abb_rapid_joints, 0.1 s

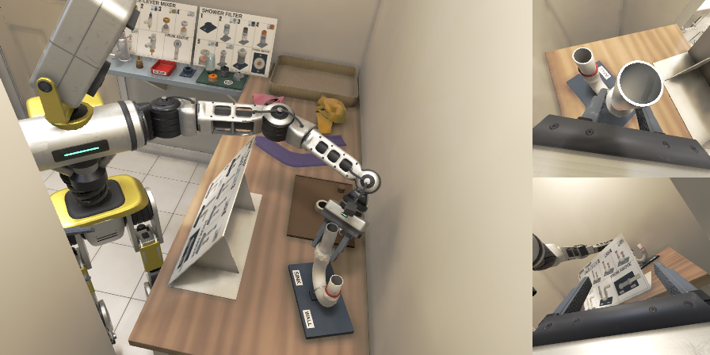R joints -49 10 -2 128 -60 59 -88, 216 -59 136, 46 85 26, 85 -34 -41, 110. L joints 95 66 -111 47 -37 84 -99, 487 478 162, 19 -61 -77, -96 -29 0, 49. Torso joints 472. Base. Camera 878 -15 923, -61 43 -67, 50 86 10
T_ROB_R: MoveAbsJ [-48.7,10.2,-2.4,128.2,-59.7,58.6,-88.0], vmax, fine, tool0;
T_ROB_R: g_MoveTo 110.0;
T_ROB_L: MoveAbsJ [95.2,65.7,-111.4,46.6,-37.1,84.2,-99.5], vmax, fine, tool0;
T_ROB_L: g_MoveTo 49.4;
Set_torso [472.1];
Set_base [0.0,0.0,0.0];

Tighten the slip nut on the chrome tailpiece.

T_ROB_R: MoveAbsJ [-48.5,10.2,-2.5,128.2,-59.7,58.6,-87.9], vmax, fine, tool0;
T_ROB_L: MoveAbsJ [94.7,64.9,-111.3,45.5,-36.8,84.8,-100.3], vmax, fine, tool0;
T_ROB_L: g_MoveTo 39.2;
